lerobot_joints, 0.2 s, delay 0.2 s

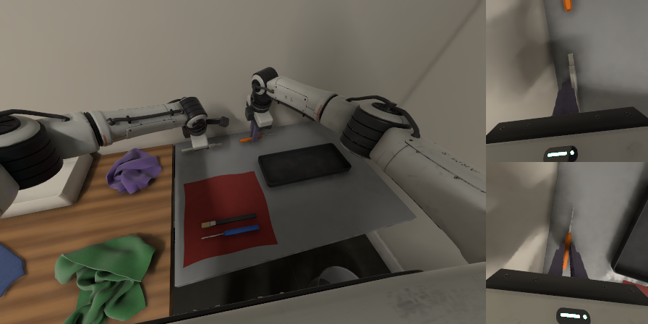R joints 77 11 -79 41 -109 75 -69, 674 -141 819, 21 4 -98, -97 -15 -21, 14. L joints 85 10 -105 63 63 -61 -18, 673 71 820, 50 6 -86, -86 -10 -50, 0. Torso joints 336. Base. Head -9 50. Camera 146 -12 1301, 64 -10 -76, -16 -99 0
{"right_j1.pos": 77.3, "right_j2.pos": 11.1, "right_j3.pos": -79.1, "right_j4.pos": 41.4, "right_j5.pos": -108.8, "right_j6.pos": 74.8, "right_j7.pos": -68.7, "right_grip.pos": 11, "left_j1.pos": 84.9, "left_j2.pos": 10.0, "left_j3.pos": -105.1, "left_j4.pos": 63.3, "left_j5.pos": 62.7, "left_j6.pos": -60.8, "left_j7.pos": -17.8, "left_grip.pos": 0, "t1.pos": 336.4, "forward.pos": 0.0, "left.pos": 0.0, "turn_left.pos": 0.0, "pan.pos": -9.0, "tilt.pos": 49.9}

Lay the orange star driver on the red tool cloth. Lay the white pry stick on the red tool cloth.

{"right_j1.pos": 80.5, "right_j2.pos": 14.6, "right_j3.pos": -78.3, "right_j4.pos": 49.0, "right_j5.pos": -107.9, "right_j6.pos": 79.7, "right_j7.pos": -65.3, "right_grip.pos": 0, "left_j1.pos": 86.1, "left_j2.pos": 12.5, "left_j3.pos": -107.1, "left_j4.pos": 72.2, "left_j5.pos": 60.7, "left_j6.pos": -62.6, "left_j7.pos": -10.9, "left_grip.pos": 0, "t1.pos": 337.6, "forward.pos": -0.1, "left.pos": 0.1, "turn_left.pos": 0.0, "pan.pos": -9.0, "tilt.pos": 49.9}
